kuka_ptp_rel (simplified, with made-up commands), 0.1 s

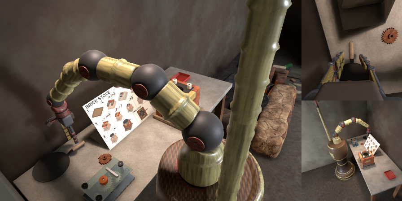R joints 19 52 23 56 0 49 105, 737 -238 100, -1 0 -100, -83 55 1, 54. Torso joints 256. Base. Camera 60 490 949, 21 -78 -59, -98 -20 -9

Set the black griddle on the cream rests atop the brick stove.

PTP_REL {A1 -0.01, A2 0.34, A3 -0.01, A4 -0.21, A5 0.00, A6 -0.12, A7 0.01}
